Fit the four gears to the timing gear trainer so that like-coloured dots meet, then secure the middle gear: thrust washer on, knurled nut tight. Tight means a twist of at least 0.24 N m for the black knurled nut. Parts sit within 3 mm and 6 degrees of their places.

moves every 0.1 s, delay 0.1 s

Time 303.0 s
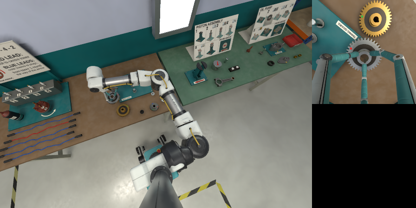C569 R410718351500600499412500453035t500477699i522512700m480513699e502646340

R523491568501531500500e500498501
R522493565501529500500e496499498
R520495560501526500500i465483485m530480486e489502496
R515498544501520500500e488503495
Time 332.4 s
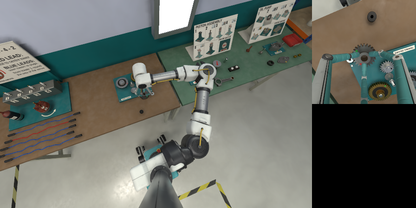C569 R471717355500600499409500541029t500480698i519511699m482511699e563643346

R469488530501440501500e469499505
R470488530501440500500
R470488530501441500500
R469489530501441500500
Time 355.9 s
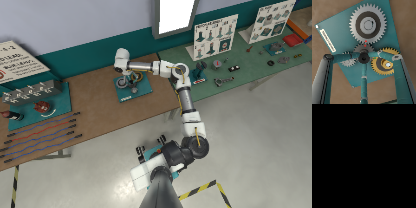C569 R443721384499600500562501579025t500481699i517509698m484510699e529644348

R499500499500572500500t500511497i483492494m515489494
R499500499500552500500t500504499i494497498m505496498
Rt500499500i501500500m500501500
Ri501501500m500501500
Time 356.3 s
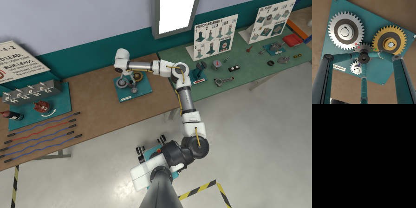C569 R443721384499600500598501517027t500480699i517510698m483511699e529643348

Rt500498500i501501500m499500500
Rt500498500i502501500m498500500
R500499498t500498500i502501500m498501500
hold
Rt500499500i501501500m498501500
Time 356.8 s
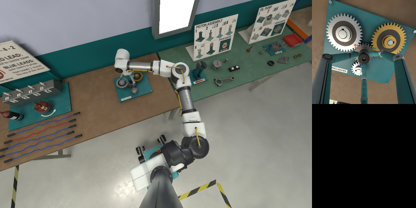C569 R443722384499600500599501513033t500477699i520511698m481512699e529643348

R499498499500488500500t500498500
R499498499501466500500i501501501e499501500
R500498499501445500500t500498501i501501501m499500501
R500498498501432500500i501501501
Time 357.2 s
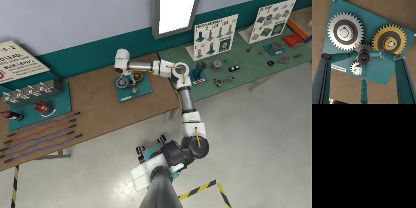C569 R443721384499600500597501525036t500475699i521512699m479513699e529643348

R500498498500428499500m499500500e498505500
R500499499500427499500
R499498499500427499500
R499498499500427500500e498505500
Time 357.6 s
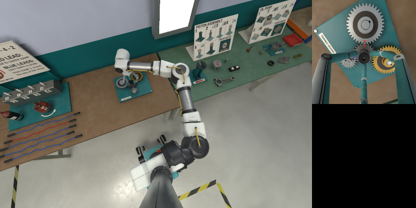C569 R443721384499600500551500586039t500474700i522513700m478513699e529644348

R500498498500427500500
R500498498500426500500
R500498498500426500500e498504500
R499498499500426500500
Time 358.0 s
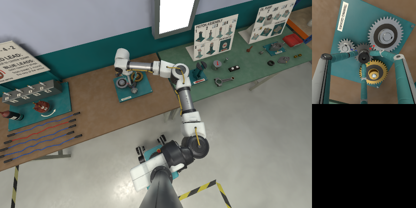C569 R443721384499600500472500596039t500474700i522513700m478513699e529645348

R499498499500427500500
R499499499500427500500e496504500
R500499499500427500500
R500499499501427500500
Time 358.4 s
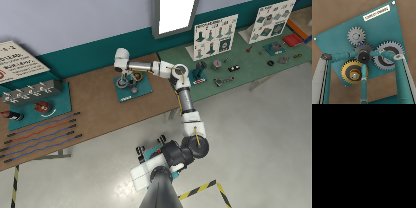C569 R443721384500600499410500544039t500474700i522513700m478513699e528647348

R500498498501427500500e499502500
R500499498501427500500
R500499498500427500500
R499499498500426500500e497503500
